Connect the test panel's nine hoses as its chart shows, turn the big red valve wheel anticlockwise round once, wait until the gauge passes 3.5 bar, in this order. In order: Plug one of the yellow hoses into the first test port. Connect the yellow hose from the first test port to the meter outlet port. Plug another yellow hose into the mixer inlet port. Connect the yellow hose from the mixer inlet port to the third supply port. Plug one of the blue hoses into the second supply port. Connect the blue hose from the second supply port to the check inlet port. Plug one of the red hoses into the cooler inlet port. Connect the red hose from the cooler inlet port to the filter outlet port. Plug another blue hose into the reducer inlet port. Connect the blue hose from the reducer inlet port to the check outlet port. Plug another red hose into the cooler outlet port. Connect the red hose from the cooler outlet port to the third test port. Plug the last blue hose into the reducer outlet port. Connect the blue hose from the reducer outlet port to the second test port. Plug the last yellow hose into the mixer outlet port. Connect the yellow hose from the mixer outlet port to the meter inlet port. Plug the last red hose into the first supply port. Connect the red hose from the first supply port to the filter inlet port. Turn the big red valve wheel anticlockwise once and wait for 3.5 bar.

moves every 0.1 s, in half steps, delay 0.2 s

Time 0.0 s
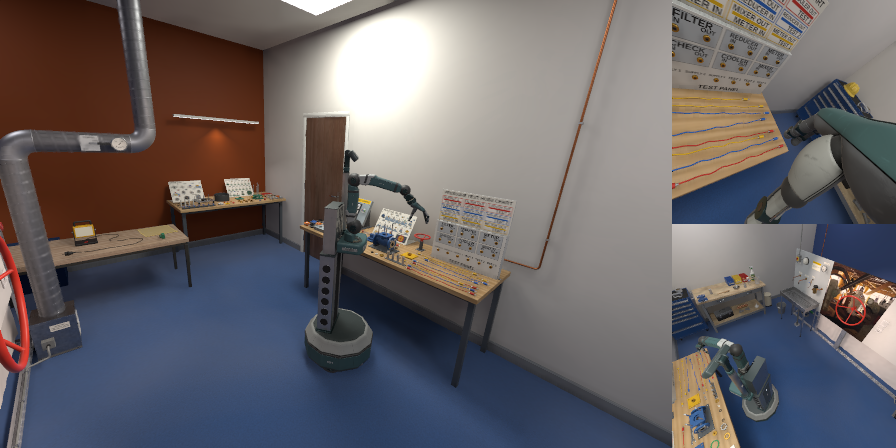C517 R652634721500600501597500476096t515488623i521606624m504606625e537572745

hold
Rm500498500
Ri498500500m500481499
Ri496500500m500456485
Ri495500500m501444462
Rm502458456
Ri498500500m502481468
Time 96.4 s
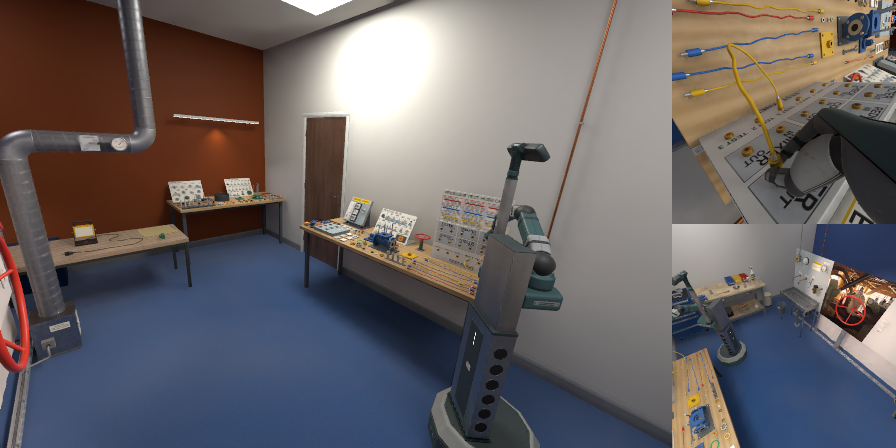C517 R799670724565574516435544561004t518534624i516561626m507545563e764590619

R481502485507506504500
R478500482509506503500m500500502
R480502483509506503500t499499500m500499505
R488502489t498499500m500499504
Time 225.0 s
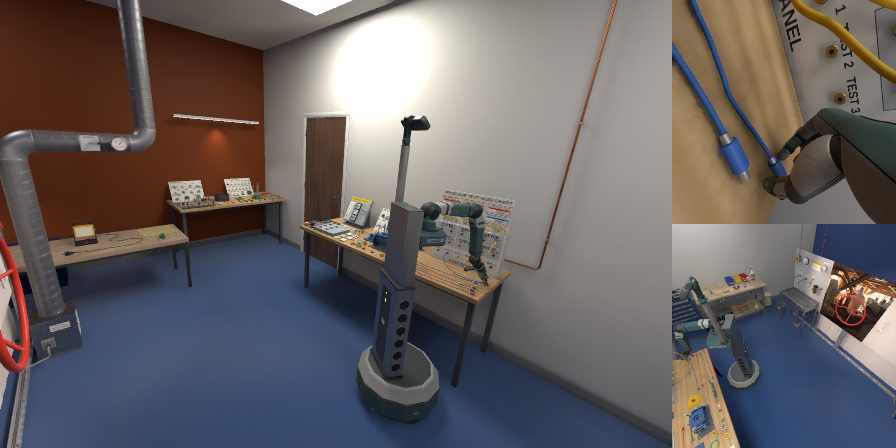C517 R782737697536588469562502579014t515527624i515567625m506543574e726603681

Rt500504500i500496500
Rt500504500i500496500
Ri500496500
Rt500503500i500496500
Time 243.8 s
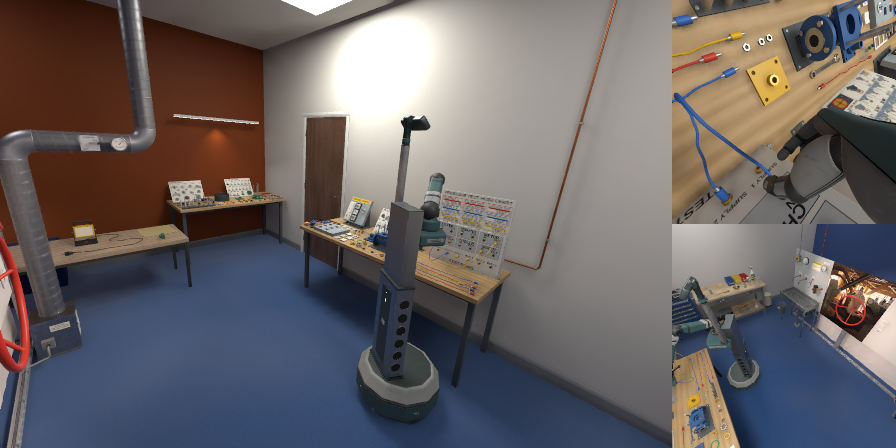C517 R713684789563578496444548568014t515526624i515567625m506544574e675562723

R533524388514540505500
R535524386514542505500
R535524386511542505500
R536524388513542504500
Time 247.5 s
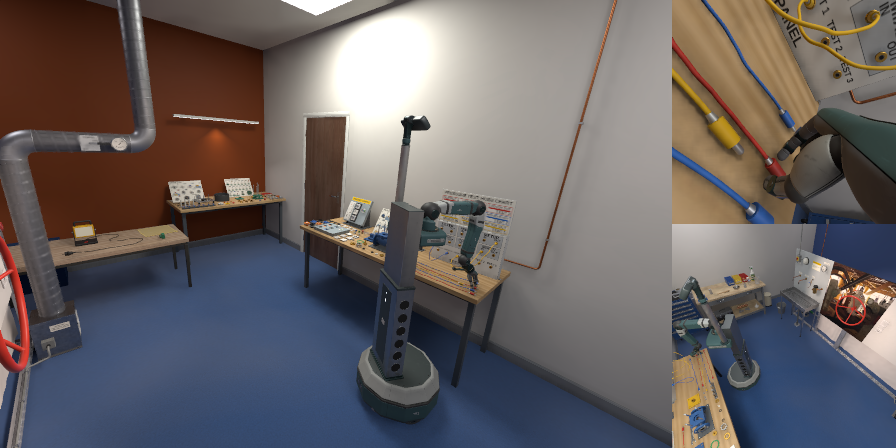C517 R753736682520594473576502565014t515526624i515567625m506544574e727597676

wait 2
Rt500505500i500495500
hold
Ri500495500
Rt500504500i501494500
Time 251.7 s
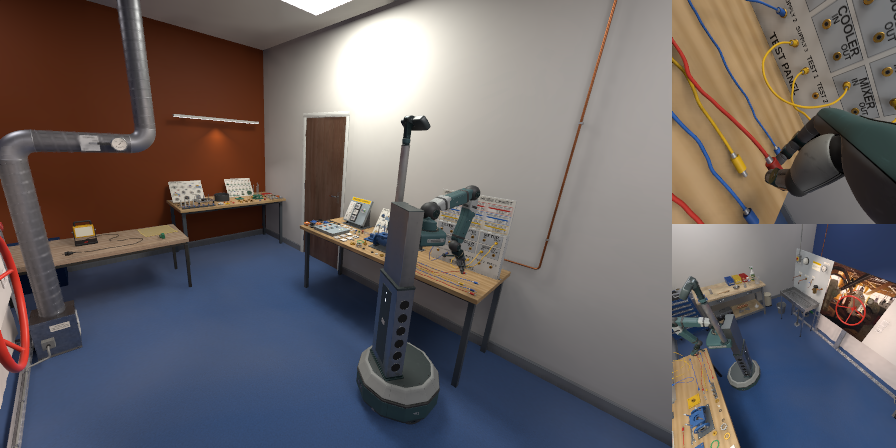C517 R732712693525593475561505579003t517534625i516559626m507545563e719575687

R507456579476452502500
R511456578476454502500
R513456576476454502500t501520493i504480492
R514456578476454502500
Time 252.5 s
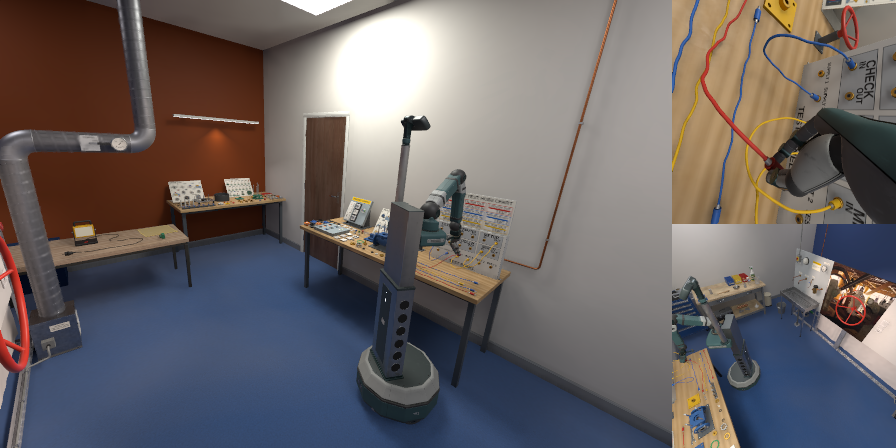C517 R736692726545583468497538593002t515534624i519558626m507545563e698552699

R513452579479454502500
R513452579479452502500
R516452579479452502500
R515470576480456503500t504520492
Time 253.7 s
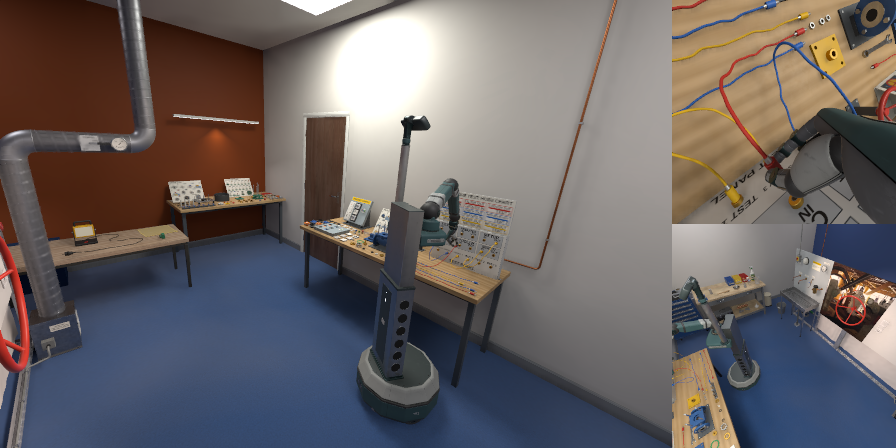C517 R748693765561577481441561553002t517535624i519559626m507545563e696571715

R504502504t503515495i499485494
Rt502510497i498490496
hold
Rt500510498i500490497
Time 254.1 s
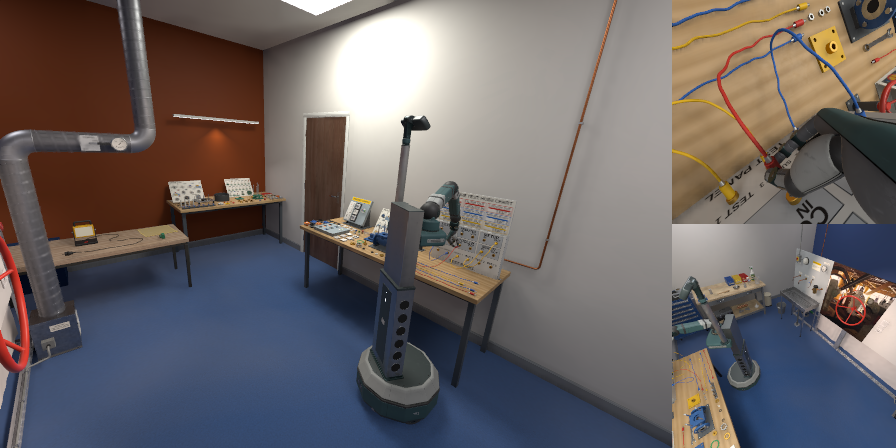C517 R750694767562576481441561553003t519534624i517559626m507545563e697574716

Rt499510497
hold
hold
hold
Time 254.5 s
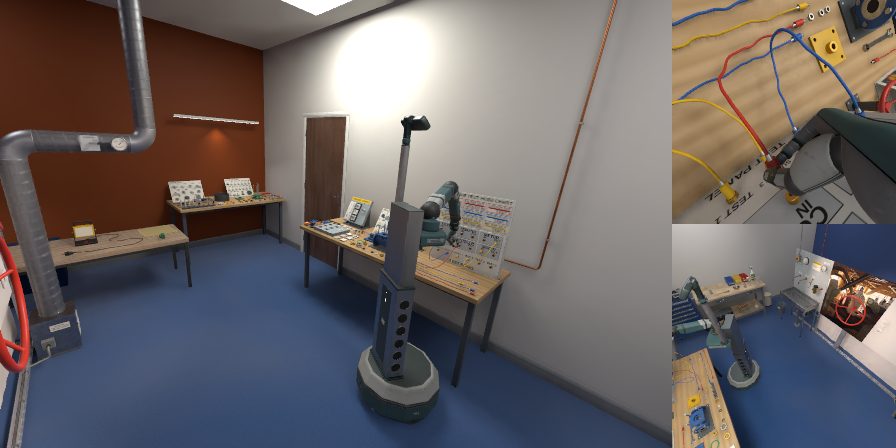C517 R750694767562576481441561553003t519534624i515560626m507545563e697574716

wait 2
Rt498509497
R503500503497498503500
R507500507494496503500
R509500508494496503500
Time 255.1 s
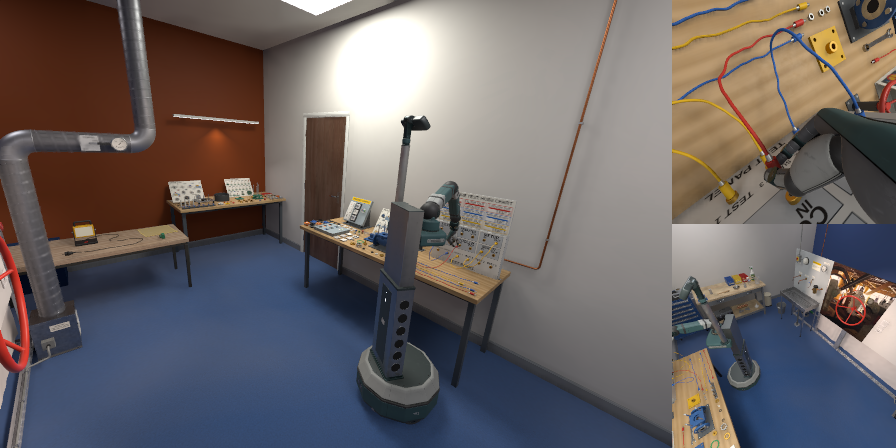C517 R750694767562576481441561553003t518534624i515560626m507545563e697574716

R510500507493496504500
R510498507
R507500507
R507500507
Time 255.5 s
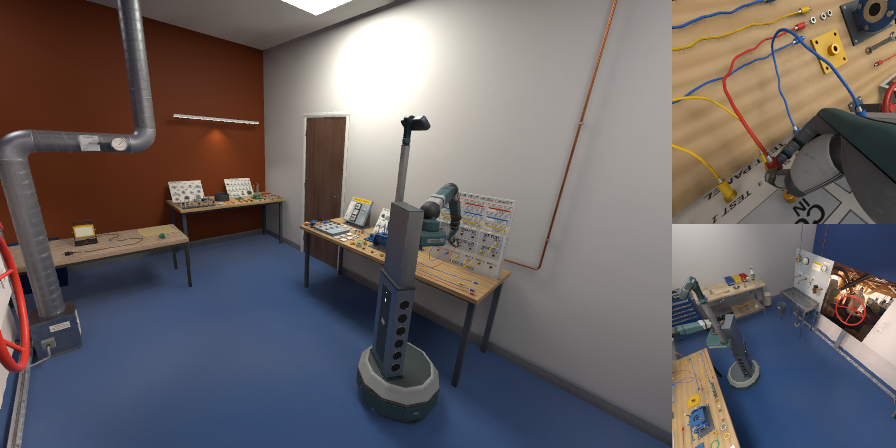C517 R752694769560577479438561548003t517534624i515559626m507545563e697577717

R507498507
R509500506
R509500506
R506500506
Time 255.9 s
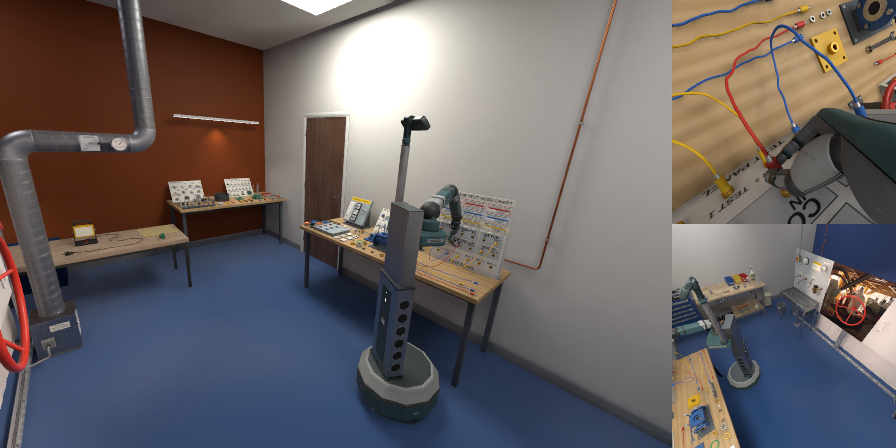C517 R753694770560577479437561548003t517534624i515560626m507545563e698580717

Rt498510497i502488496
Rt498512496i502486495
Rt498514495i503484494
Rt498516495i503482494
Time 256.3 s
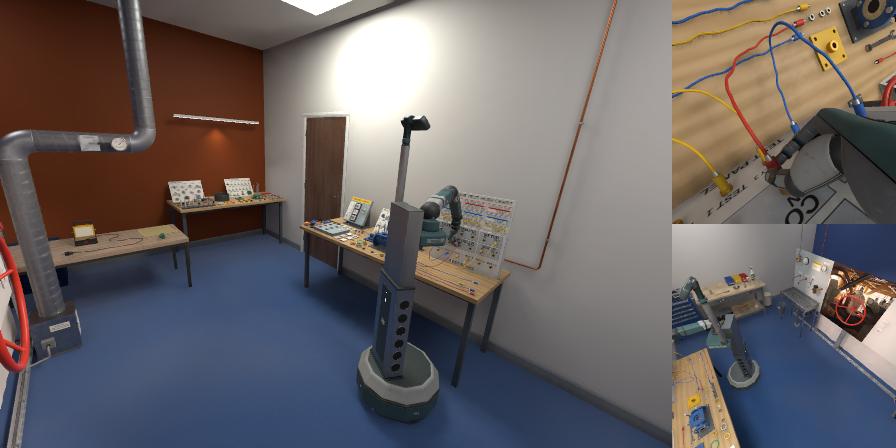C517 R754694771560577479437561548003t518535624i515559626m507545563e698581717

R504498501t499522491i504477490
R506498503t501530487i506469485
R507498504i505469484
hold
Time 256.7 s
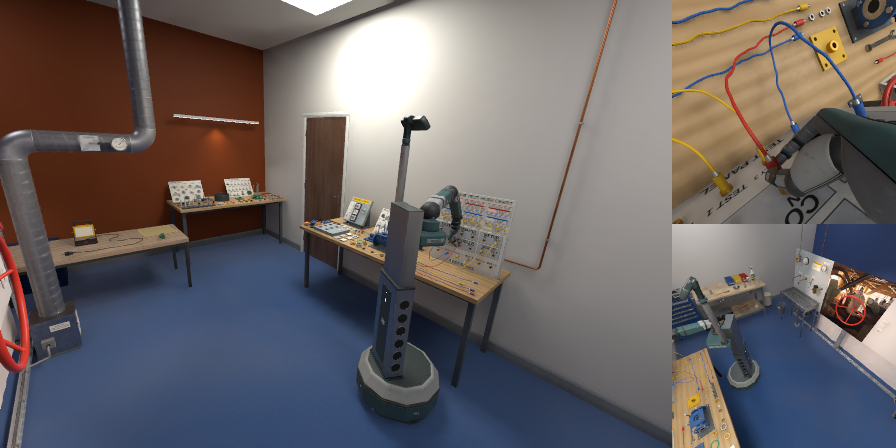C517 R754694771560577479437561548002t517535624i517559626m507545563e698581717

R507498507i505469484
R510498507
R511498505
R510498504
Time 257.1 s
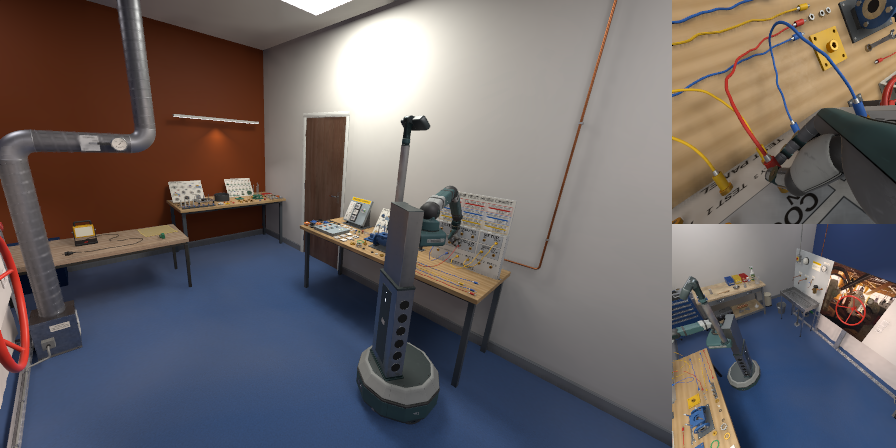C517 R755693771560577479437561548001t518536624i516559626m507545563e698582717

R510498504
R510498504
hold
R510498504t500529487
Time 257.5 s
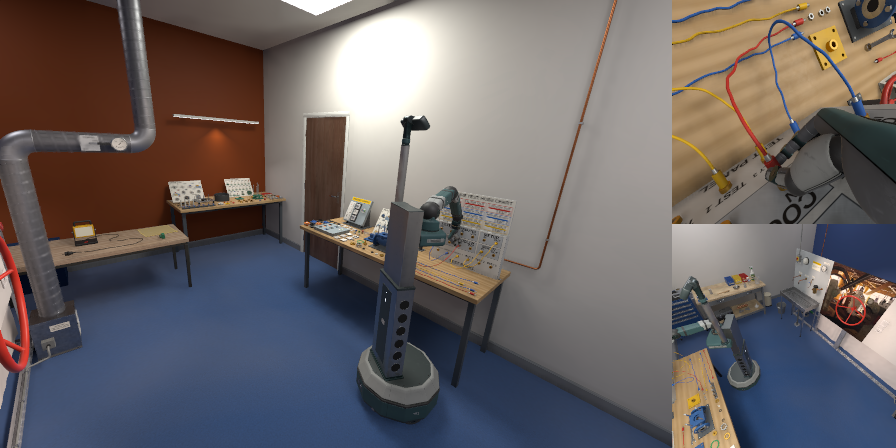C517 R755693772560577479437561547001t518536624i516559626m507545563e699583717

hold
Rt499518493i503480492
R506500503t500503499i501496499
R503500500t500498500i500501500
R500502497504500496500t500496500i499503500
R494502494510502493500t499494500i499505499m500500502
R487504487513502490500t498494500
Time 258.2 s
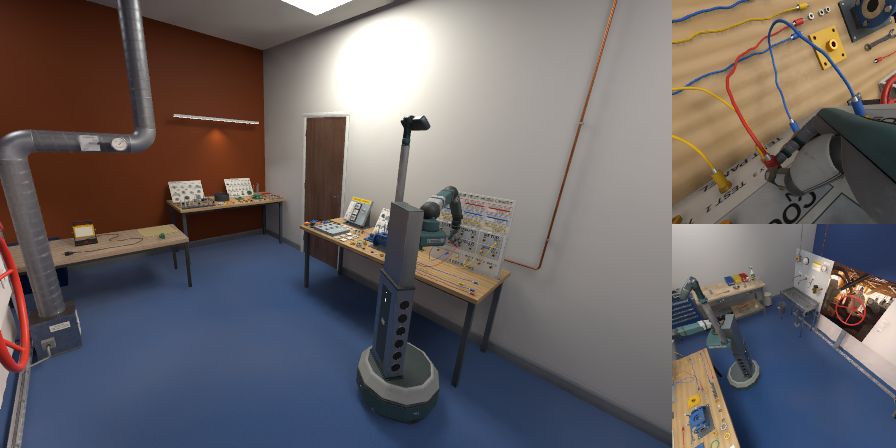C517 R755693772560577479437561548004t518535624i516562627m507545563e698581717

R481506482514502488500t498497500i499502499m500499507
R480506481517504488500i499500500m500499504
R484504485515504490500t499501500i500499500m500499507
R491502492m500500505
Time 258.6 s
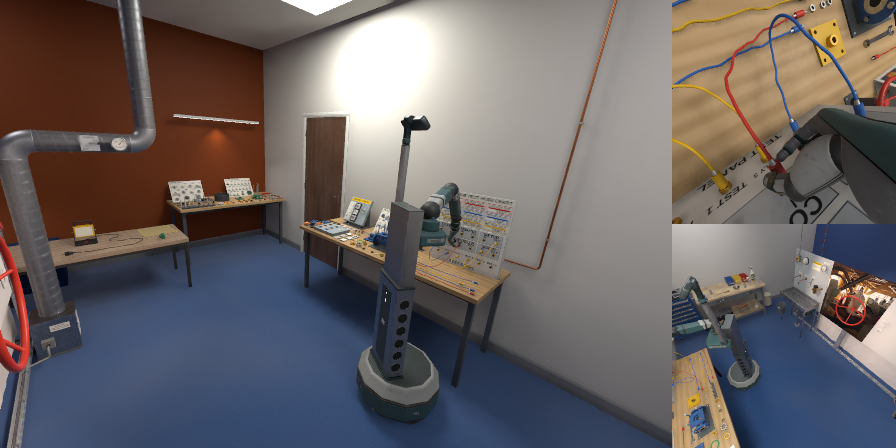C517 R753694770565575485442561554011t517529624i516565625m507544566e697575716

Rm500500505
Ri500499500
hold
Rt499504500i500495500
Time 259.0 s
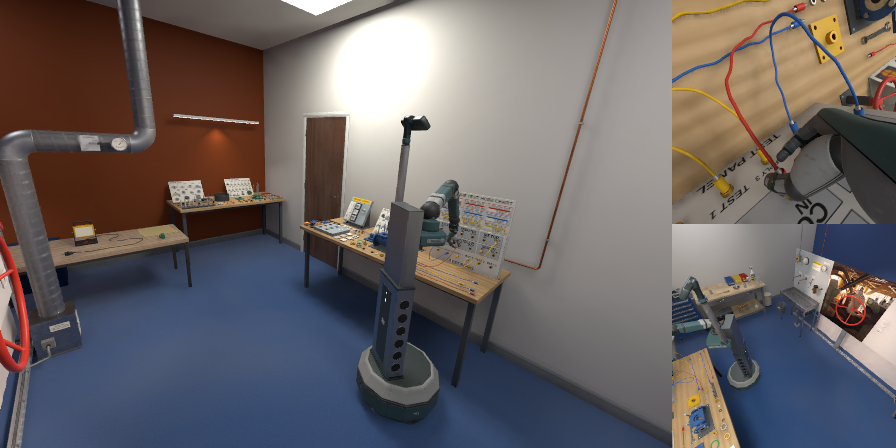C517 R751695768568572488446560559009t516530624i516565626m507544573e696571715

Ri500494500
Ri500494500
Rt500504500i501494500
Ri501494500
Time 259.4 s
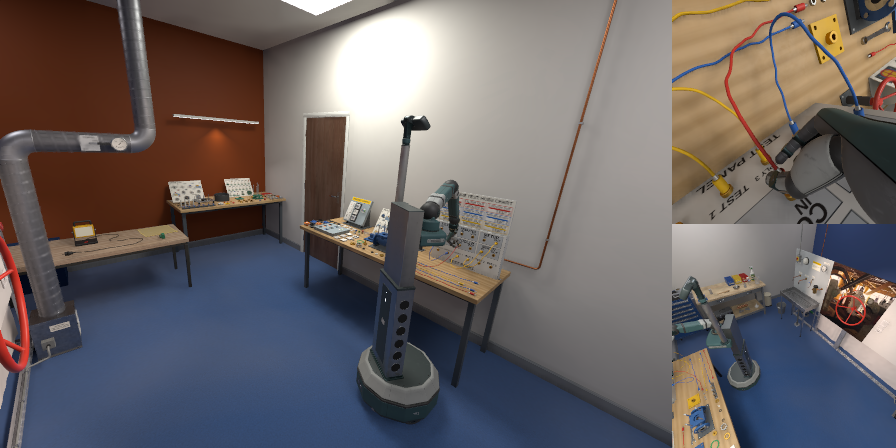C517 R751695768568573488446560559004t515533624i516560626m507544574e696571715

Rt500504500i501494500
Rt500504500
Rt500502500i500495499
Rt501508498i502489497m500500499
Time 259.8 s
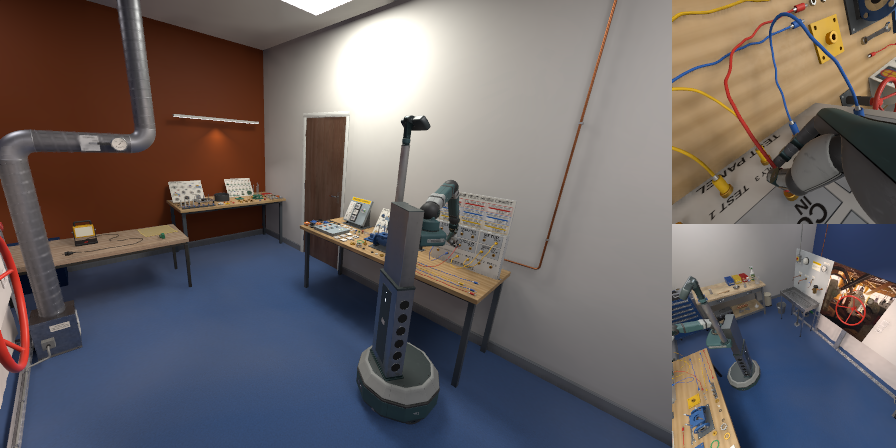C517 R751695768568573488446560559000t515536624i516555627m507544574e696572715

Rt501514495i502484494m500500497
R501500499t501515495i503483494
Rm500500497
Rm500500497
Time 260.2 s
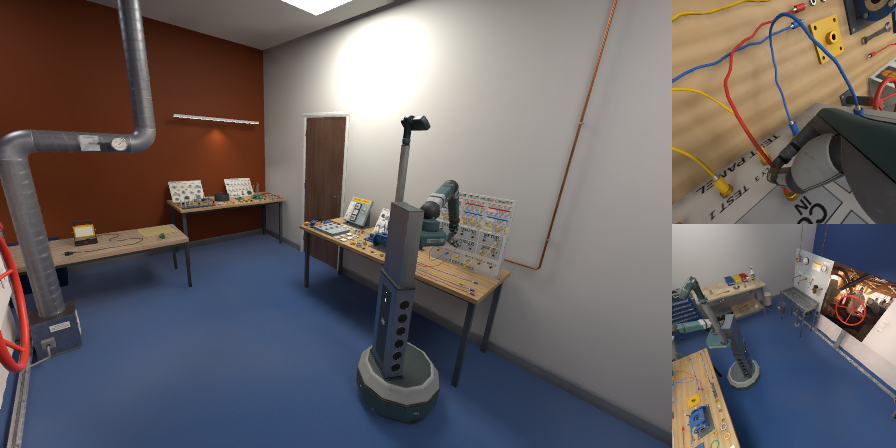C517 R751695768568573488446560559000t515537625i516553626m507544571e696571715

Rt501515495m500500497
Rm500500497
R503500500
R506500506m500500497
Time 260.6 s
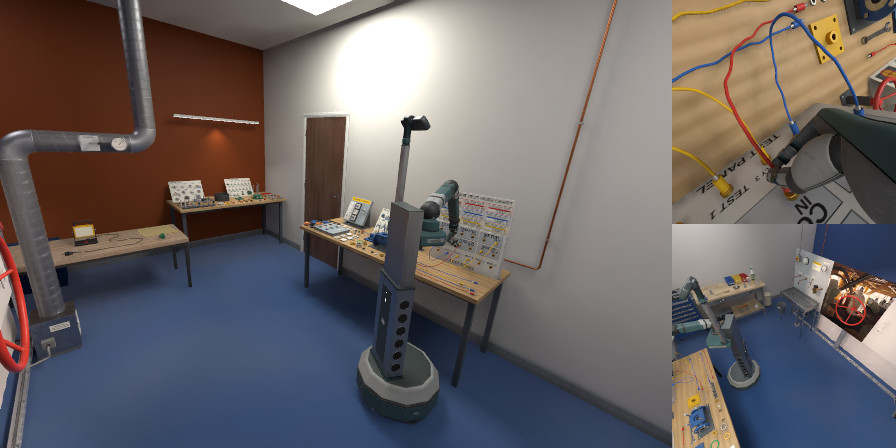C517 R751695768568573488446560559000t515536625i517552626m507544568e696571715

R510498510
R513496513
R516496515m500501498
R519496515
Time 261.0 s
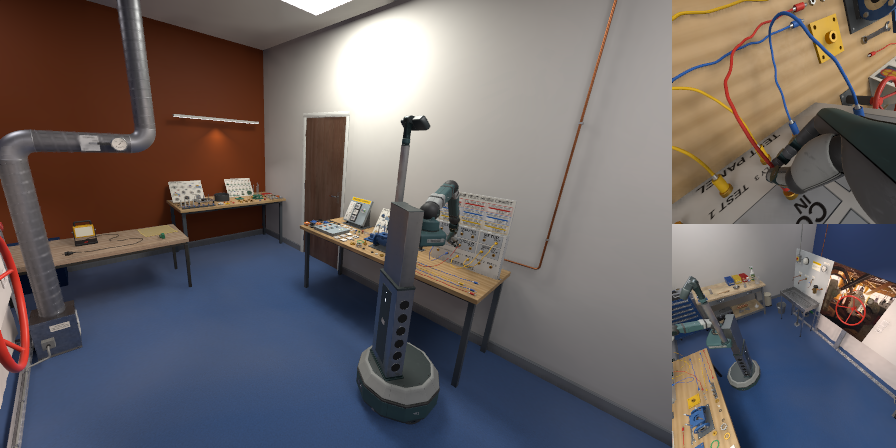C517 R752695768568573488446560559000t517536625i518552626m507544565e696572715

R519496515
R521494515
R523494514
R521494515
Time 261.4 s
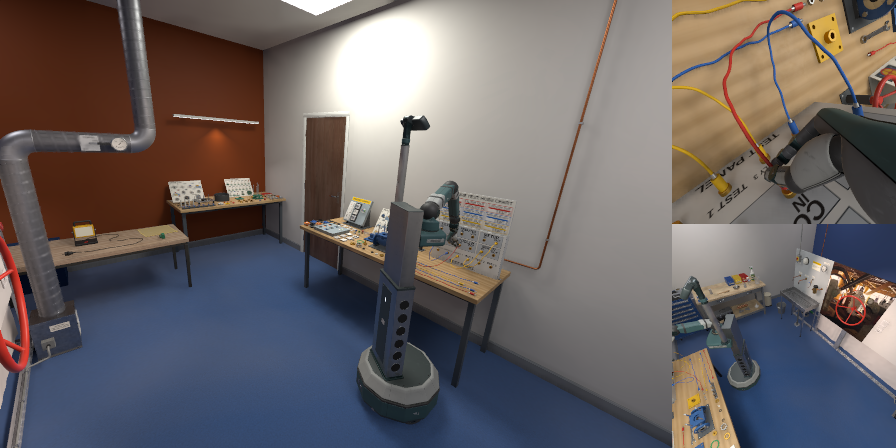C517 R752694769567573487446560558000t519536625i518552626m507545564e697573715

R523492517
hold
R521494515
Rt497511497i500490497
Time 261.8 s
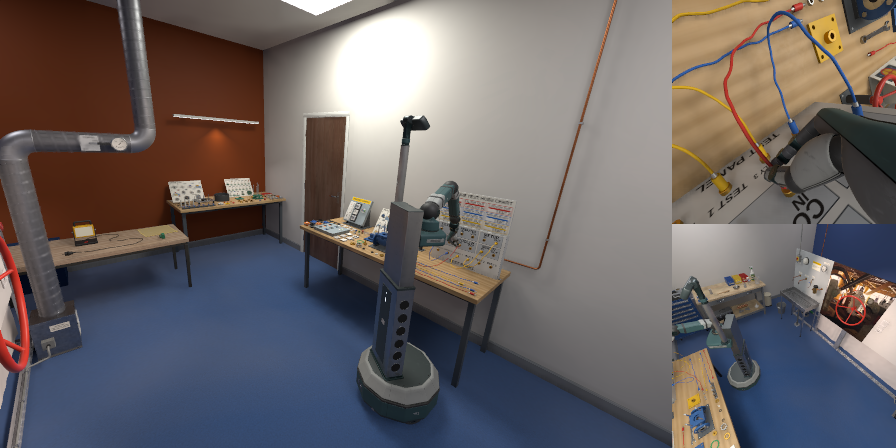C517 R752694769567573487445560558000t519536625i518552626m507545564e697573715

Rt497509497i500491497m500500501
Rm500499503
Rt497511497i500490497
R523496517
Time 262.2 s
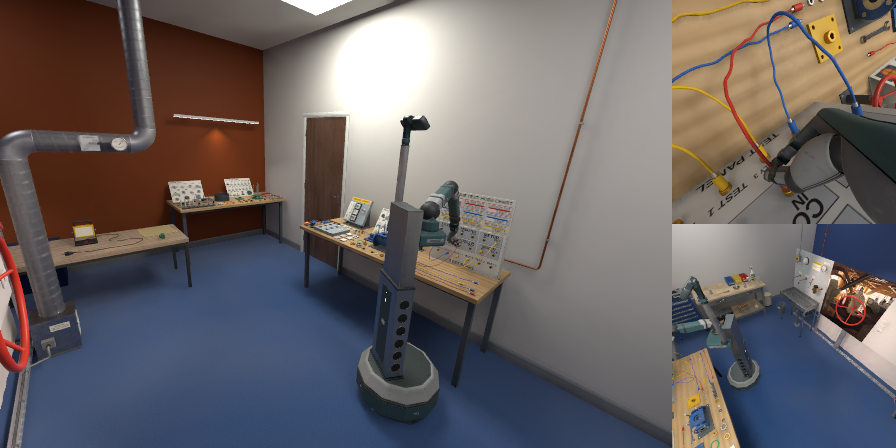C517 R752694769567573487445560558000t519535625i518552626m507545564e697573715

R522498518
R522496521
R522494521t497512496i501488496
R520494522t497513495i501487495m500501499
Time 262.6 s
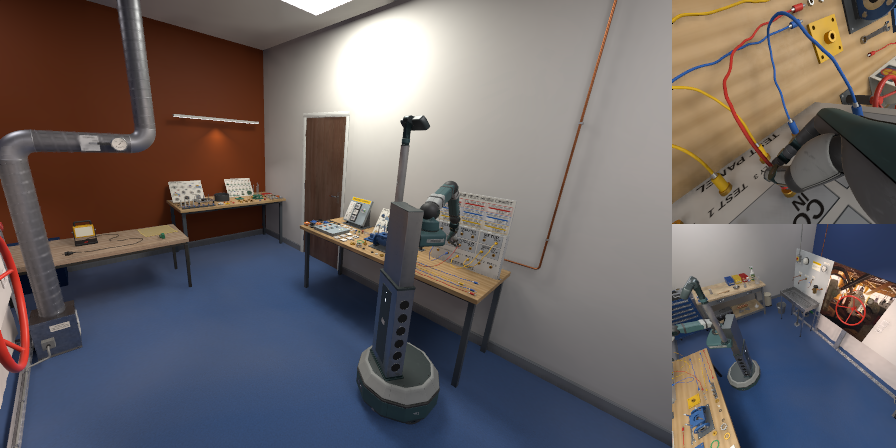C517 R752694769567573487445560558000t519536625i517552626m507544567e697573715

R520496519t497514495i502486495m500501498
R521500515t497514496i502488496
R519502507t497512497i501492497m499500500
R520500505
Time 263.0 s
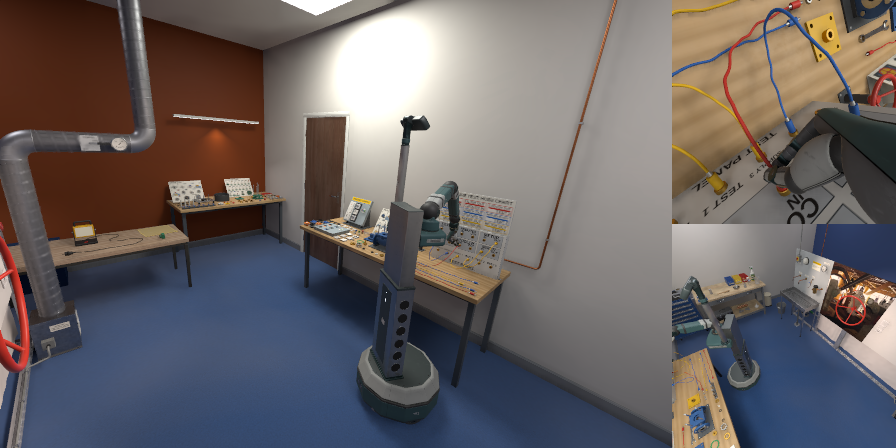C517 R752694771567573487445560558000t519535625i517551625m507545565e697574716

R521498504i501491497m500499502
R520496505
R519494507
hold
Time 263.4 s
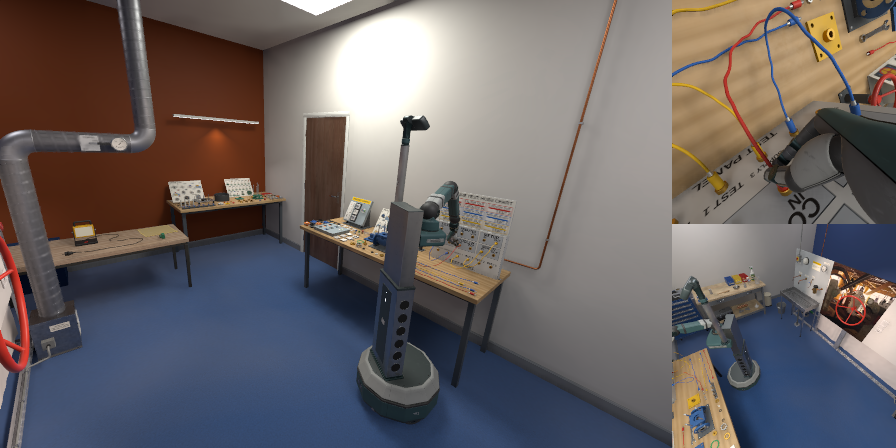C517 R753694770567573488445560558000t519535625i517552626m506544566e697574716

R519496510
hold
hold
R514496505t497510497i501491497m500500502
R510496501t497504498i500498499m500500503
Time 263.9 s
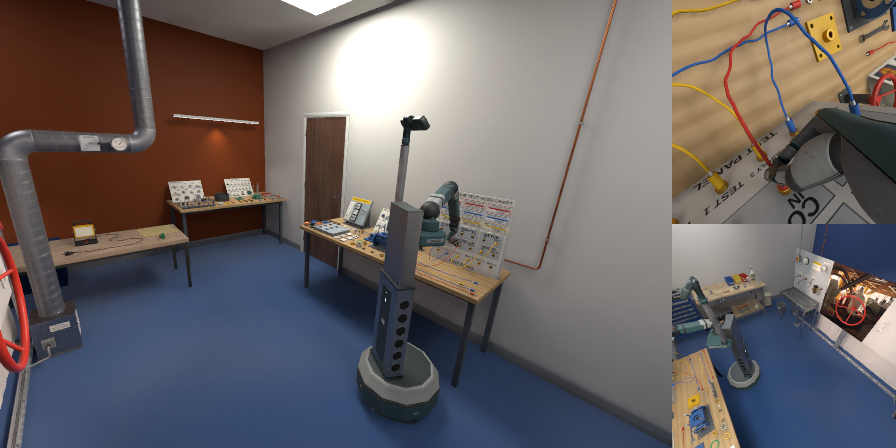C517 R753693770567573487445560558000t518536625i516552626m506544567e697574716

R506496497t497495499i499511501m500500506
R501496496t497490499i498516500m500500506
R499496496t498489500i498518500
R494496494t500493500i499515497
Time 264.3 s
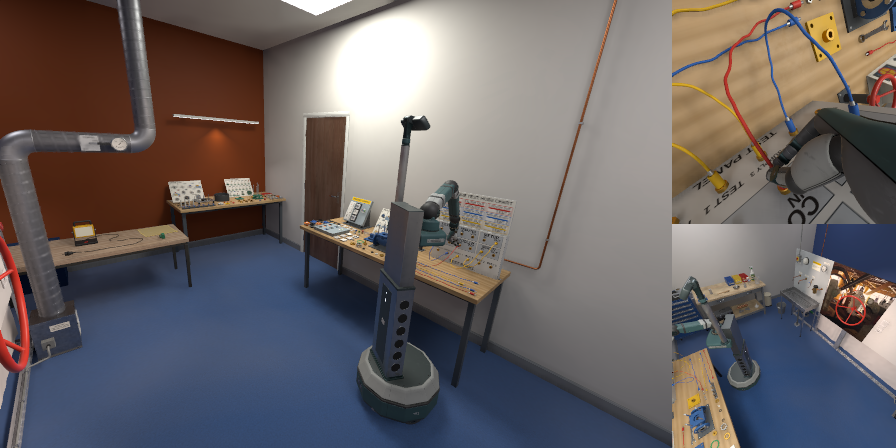C517 R752693770568573488446560559000t516535624i516556627m506543571e696572715

R486490497t500498500i500504498
R479480499i500498499
R470472499501500501500
R463466498
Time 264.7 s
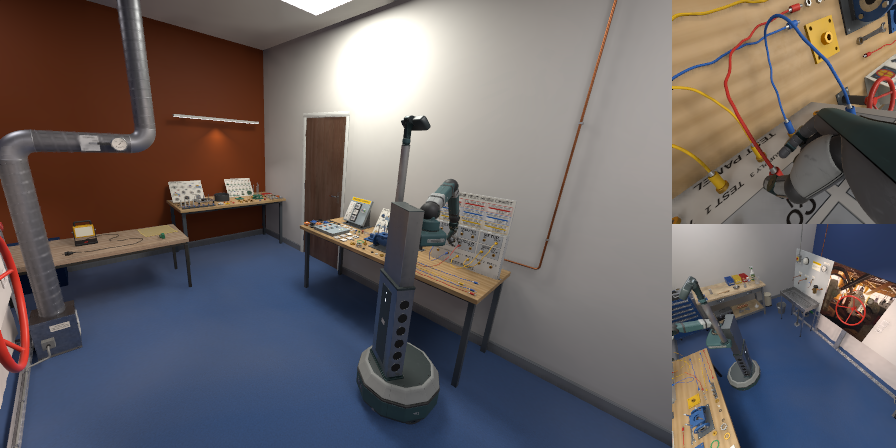C517 R750691769568573489446560559015t515527624i515571625m506544574e696570715

R459470485i500498500
R456478474501504501500
R447494474509518506500
R439508483514534508500
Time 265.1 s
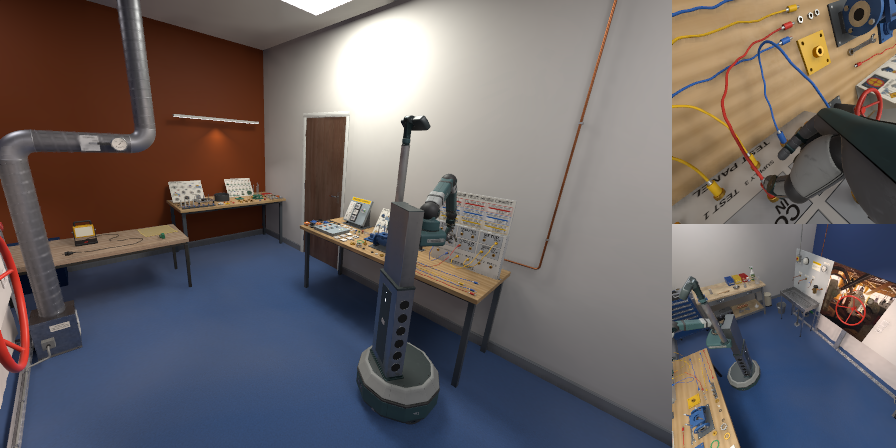C517 R742685767567573489445559560014t515527624i515567625m506544574e691562713

R436520491519544512500
R435526495521550515500
R435528495523550517500
R433528497523550517500
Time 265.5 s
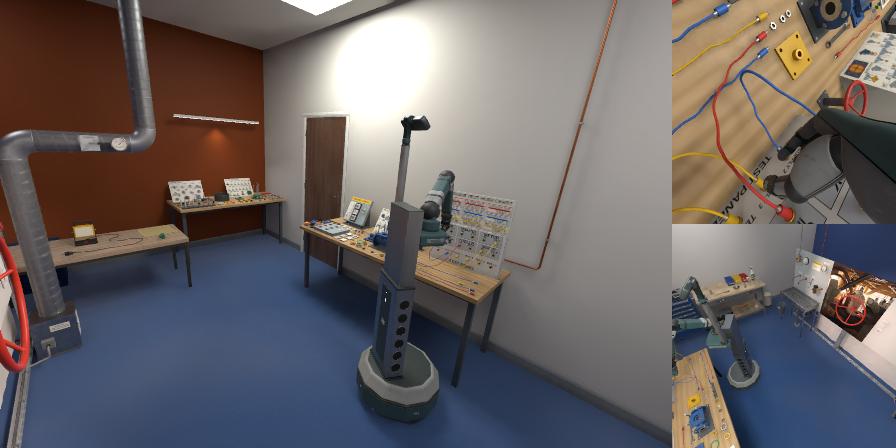C517 R729687763558580482460547579013t515527624i515567625m506544574e687556713

R435528495523548519500
R435528495523548519500
R436528494524548521500
R436528494523546522500
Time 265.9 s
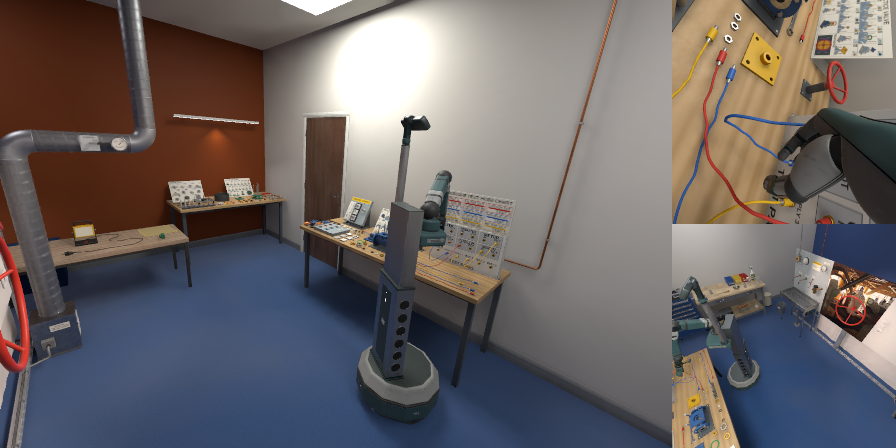C517 R714694762538590478489528595013t515527624i515567625m506544574e683557715

R433530494524546524500
R432530493525546526500
R435528493525544526500
R435530493525542526500
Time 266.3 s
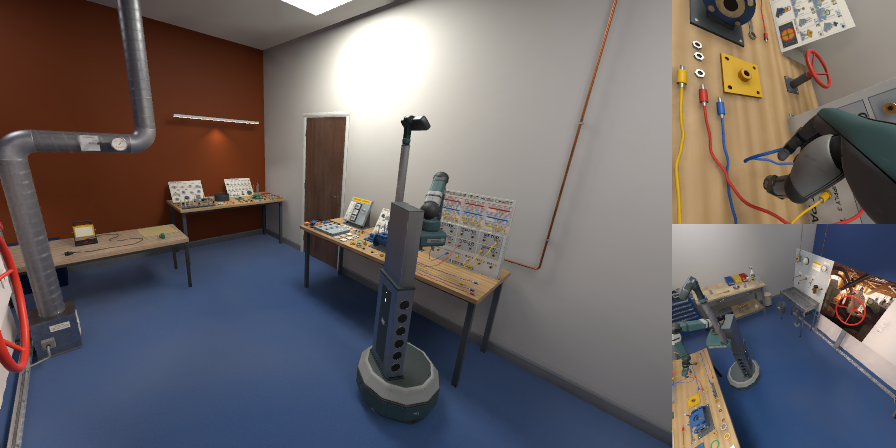C517 R699701761515598486520511597013t515527624i515567625m506544574e680559719

R436530491525542529500
R435532490523542531500
R436538491523538531500
R443544492522534529500
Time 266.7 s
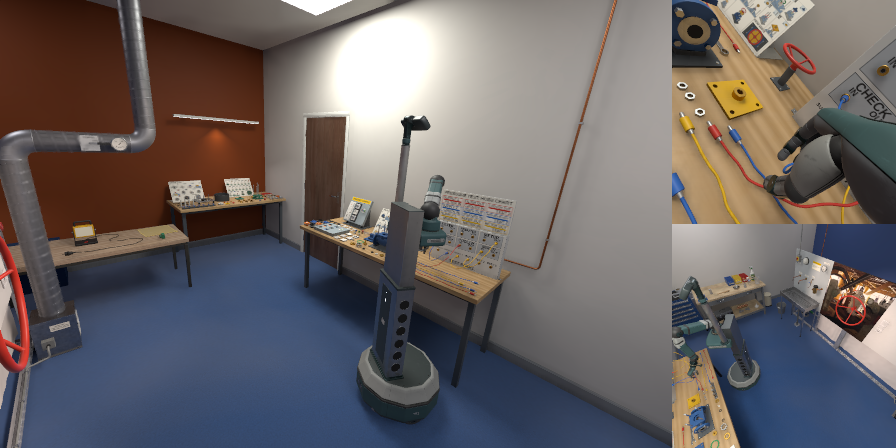C517 R685707759492600503549502587013t515527624i515567625m506544574e676565724

R462552494514522520500
R482558496507510510500
R493548499
R499532499
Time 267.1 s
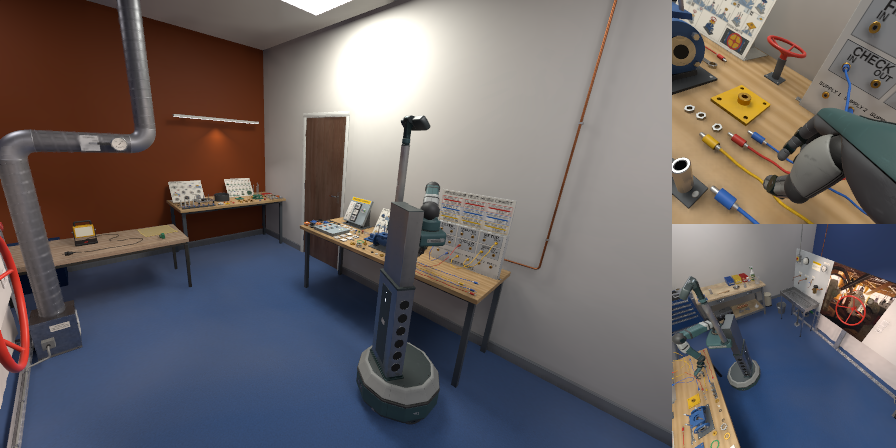C517 R674717758476595519566502575013t515527624i515567625m506544574e673578731

R500514500
R500504500
hold
hold
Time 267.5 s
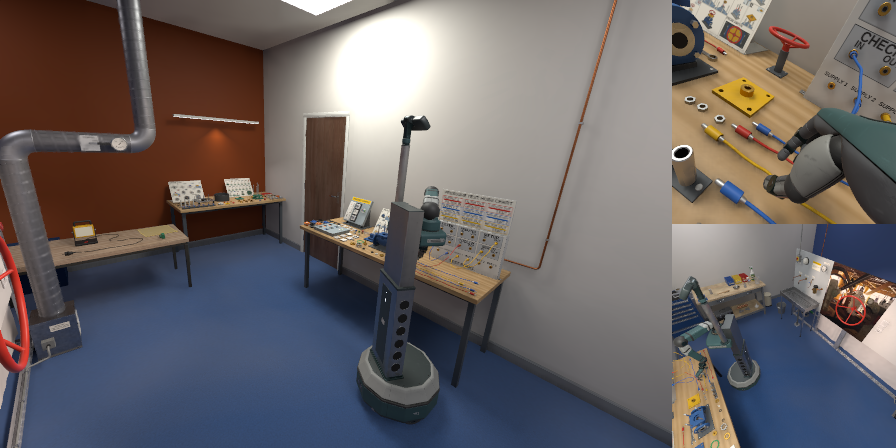C517 R673723758476595519567502575013t515527624i515567625m506544574e673586733

R496492510501500501500
R489484520504502504500
R481478534506502506500
R474472544509502508500
R467470557512504511500
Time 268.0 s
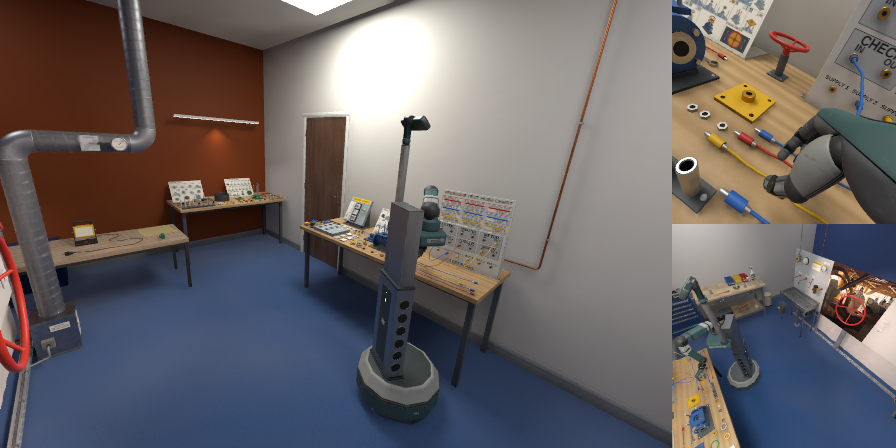C517 R672721761474594521567502574013t515527624i515567625m506544574e671585733

R464478563510504513500
R474506544507504510500
R486534520
R496538507
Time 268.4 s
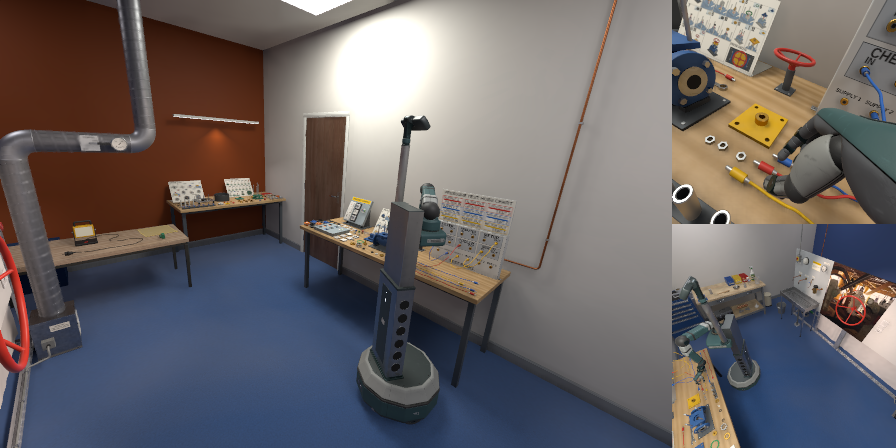C517 R665716774467590529569502573013t515527624i515567625m506544574e665581734

R499526501
R500514500
hold
hold
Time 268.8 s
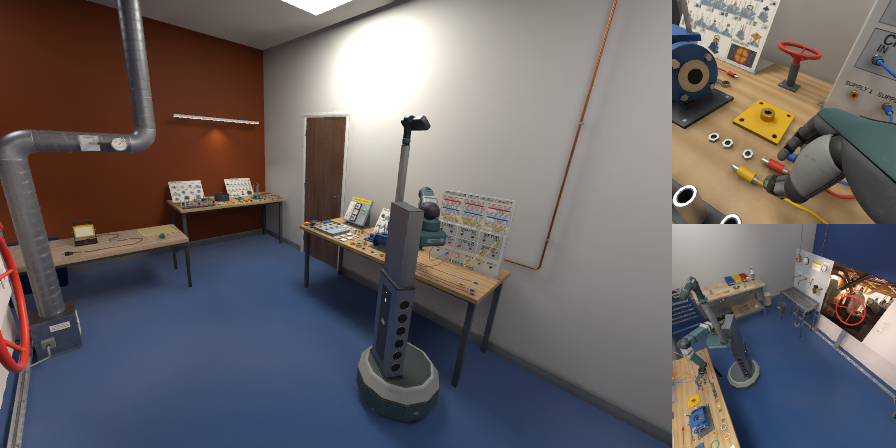C517 R664723776466589530569502572013t515527624i515567625m506544574e663588736

hold
R504506504
R510516510500502500500
R516524515
R520528517500502500500
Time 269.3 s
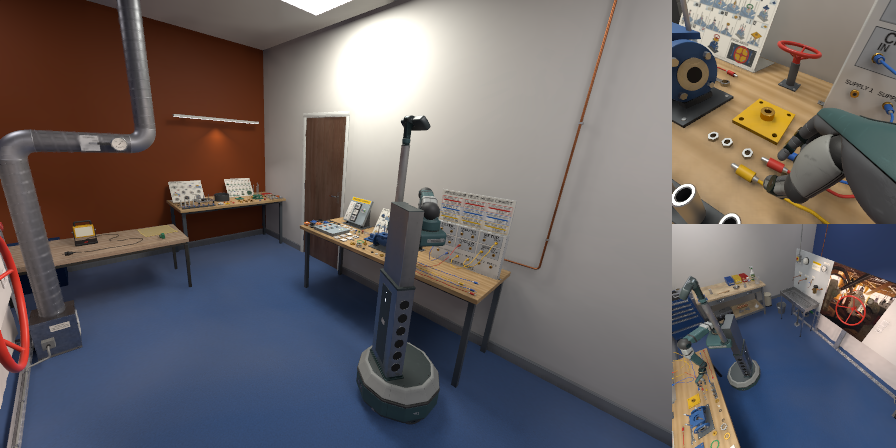C517 R664724776466589530569502572013t515527624i515567625m506544574e664590736

R522532518500504500500
R520534517
R514532511
R509528506
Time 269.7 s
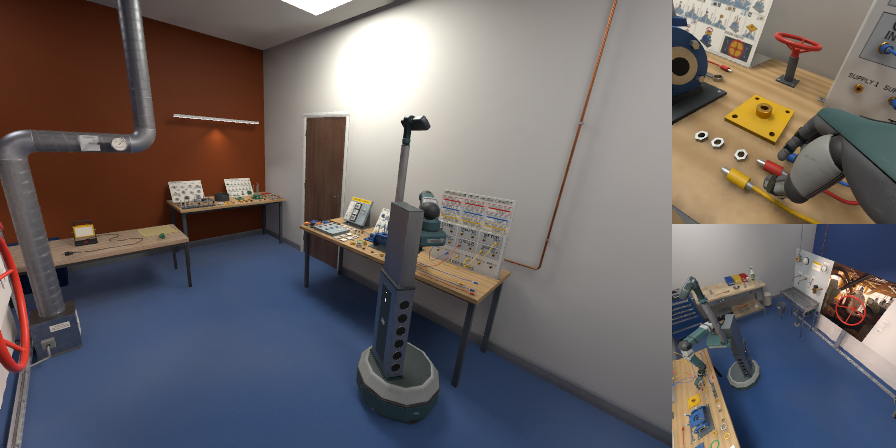C517 R668730780467589530571502571013t515527624i515567625m506544574e666596736

R504520501
R503514500
hold
R501502499500500500500i500501501
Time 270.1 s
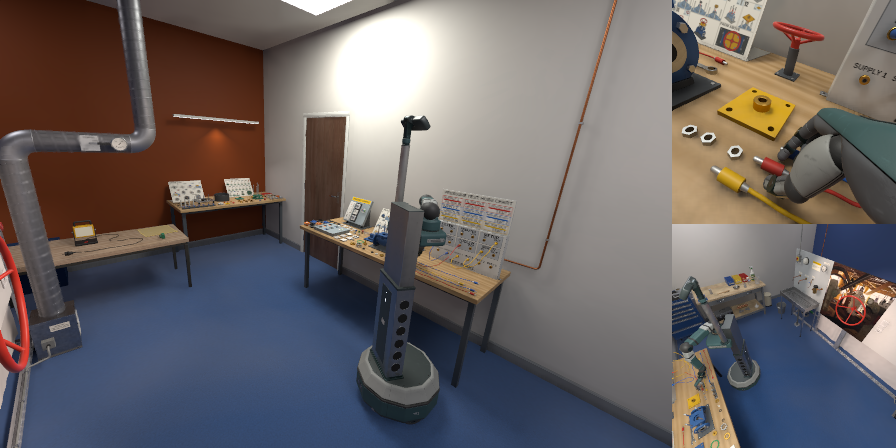C517 R670736782468590530571502570013t515527624i515567625m506544574e667602736

Rt500503499i500499500
Rt500508498i501494498m500500497
Rt501513497i501489497
Rt501517495i502485495m500500497
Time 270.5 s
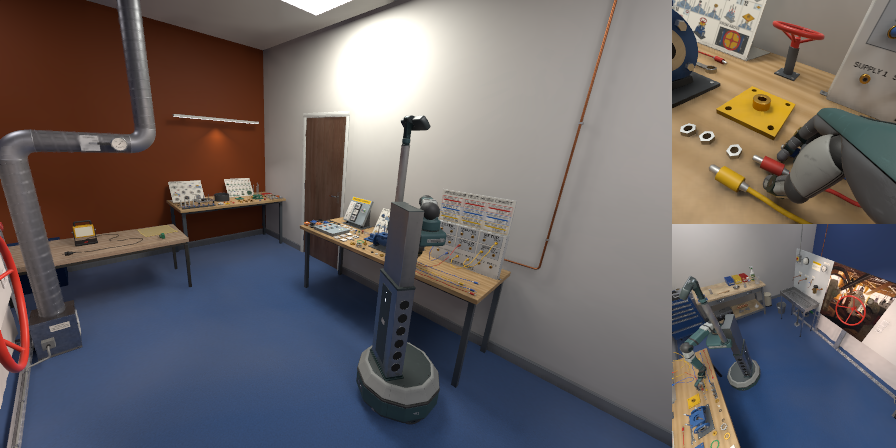C517 R670737782468590531571502570012t515527624i516566625m506544574e667603736

Rt501511497i501490497m500500497
Rt500505499i501495499m500500497
Rt500503500i500497500m500500497
Rm500500497
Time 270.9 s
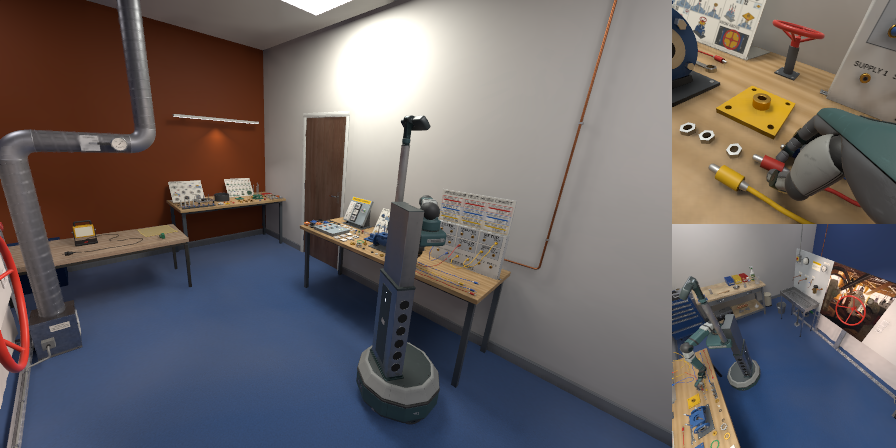C517 R670737782468590531571502570003t516534623i516560624m507544570e667603736

Rt500505499i500495499m500500497
Rt500507498i501493498m500500497
R500500500t500509498i501492498m500500497
Rt501511497i502490497
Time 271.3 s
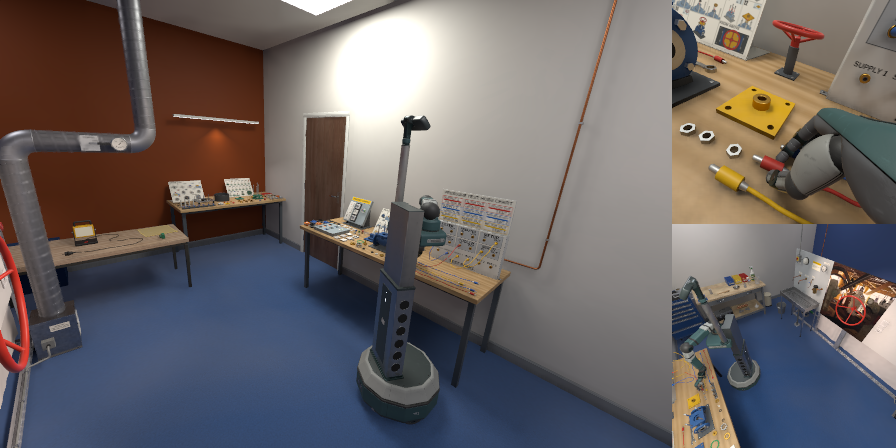C517 R670737782468590531571502570003t515534623i516561624m507544567e667603736

R500498500t501508498i502492498m500501498
R500494500t500505498i501495498
R500490500
R500480500
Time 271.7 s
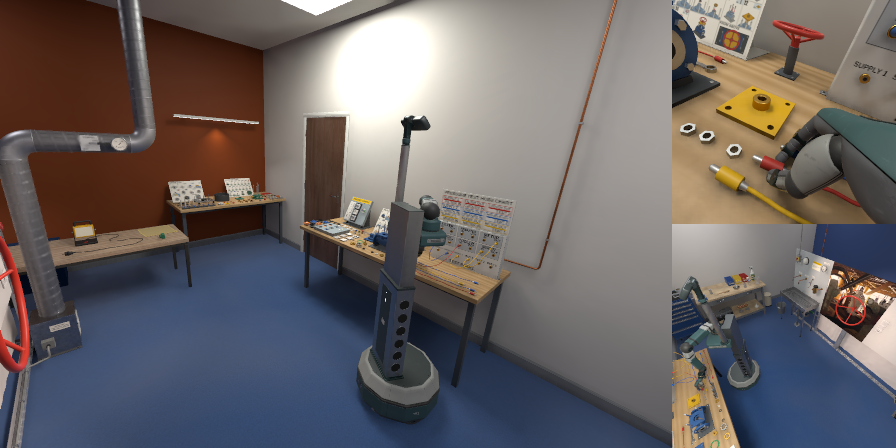C517 R670737782468590531571502570003t515534624i516560625m507544564e667603736

R500470500t501507499i500494499
R499464499
R500464500
R500478500t501507498i501492498
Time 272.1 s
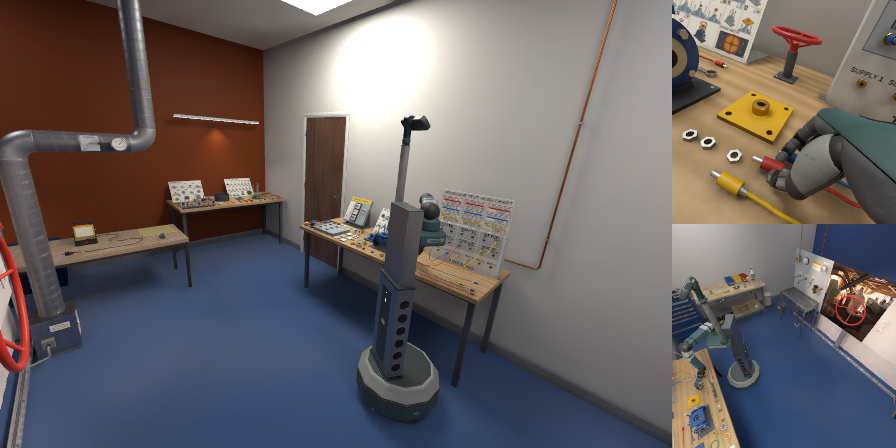C517 R670733782468590531571502570004t515534623i516560624m507545563e667599736

hold
hold
hold
hold
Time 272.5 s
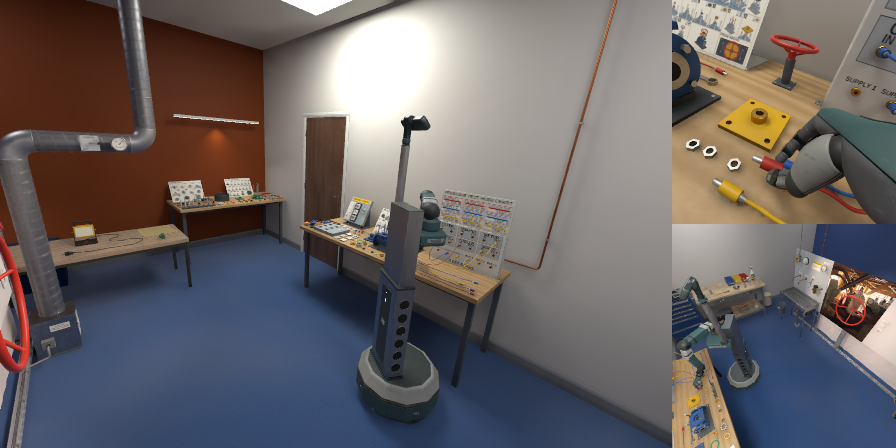C517 R670728782468590531571502570003t515534624i516560625m507545563e667594736

R493494487
R485490475500498500500
R474486461500496500500
R471482447
R482474430t501509497i501491497
